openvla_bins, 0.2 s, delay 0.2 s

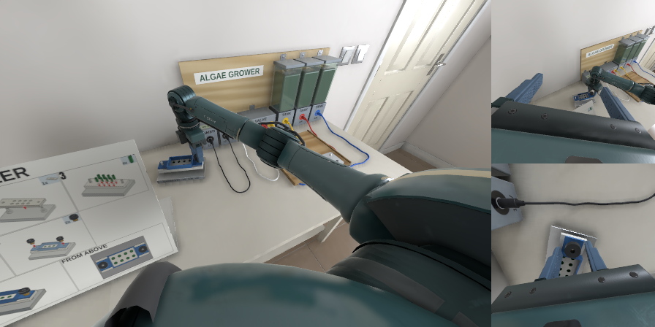R -177 -31 604, 0 73 68, 61 54 -58, 44. L -325 -151 113, 5 -39 92, 95 30 7, 110. Base. Head -26 43. Camera 1328, 0 -73 -69

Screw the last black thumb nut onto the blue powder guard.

152 122 126 128 109 110 84 128 128 128 128 128 128 255 128 128 128 128 128
